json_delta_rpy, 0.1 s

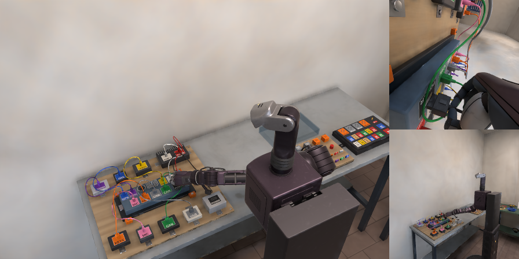R 525 183 94, 88 8 -46, -3 99 10, 0, tips 14 30 91, 16 44 92, 6 38 53, -9 36 47, -18 35 43. Base. Camera -523 495 1311, 70 -28 -65, -42 -91 -6

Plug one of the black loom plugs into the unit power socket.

{"arm": {"position": {"x": 1.2, "y": -1.1, "z": -0.5}, "rotation": {"roll": 1.0, "pitch": -0.1, "yaw": 0.0}}}
